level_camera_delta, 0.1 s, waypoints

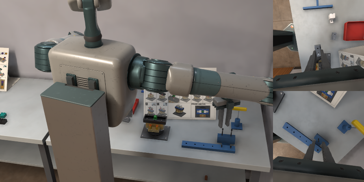R 403 1052 1368, 0 100 0, 95 0 30, 28. L -81 1027 1473, 0 100 0, 15 0 99, 17. Base. Camera 2019, -2 52 85, 100 4 0

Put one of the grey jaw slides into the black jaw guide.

R500500500500499500500 L598483497500508500483 B500500500
